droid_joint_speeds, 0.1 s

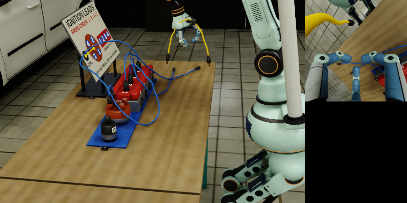R joints 22 5 100 -7 81 -34, 320 -172 221, -30 -7 -95, 92 24 -31, 26, tips 0 -21 132, 18 11 133, -18 11 132. Torso joints 211. Base. Camera 155 1640 770, 17 -89 -42, -98 -17 -3

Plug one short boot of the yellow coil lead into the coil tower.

[0.29, 0.24, -0.02, -0.44, -0.23, -0.94, 0.82, 0.000, 0.000, 0.000, 0.000, 0.000, 0.000, 0.000, 0.000, 0.000, 0.000, 0.000, 0.000, 0.00]
